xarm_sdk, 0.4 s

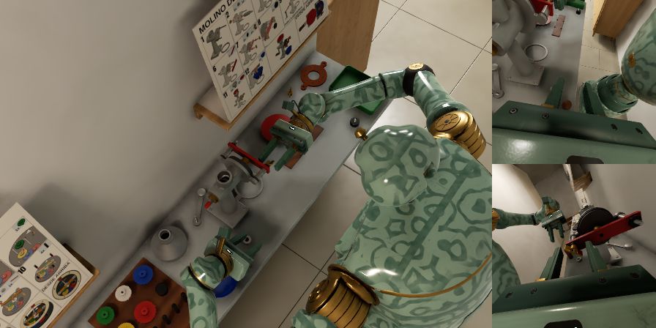R 461 -26 950, -1 100 0, 98 1 -22, 44. L 370 182 934, -1 -79 -61, -100 2 0, 37. Base. Camera -13 539 2315, 34 -34 -88, -79 -61 -7
right.set_servo_cartesian([461.5, -26.3, 949.6, -89.7, -77.3, 0.3])
right.set_gripper_position(338)
left.set_servo_cartesian([370.4, 181.7, 933.7, 180.0, -52.4, -90.9])
left.set_gripper_position(283)
base.move(0.0, 0.0, 0.0)

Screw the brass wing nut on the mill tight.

right.set_servo_cartesian([461.4, -26.3, 949.5, 89.7, -62.9, -179.1])
right.set_gripper_position(29)
left.set_servo_cartesian([370.3, 181.9, 933.8, 180.0, -52.4, -91.0])
base.move(0.0, 0.1, 0.0)
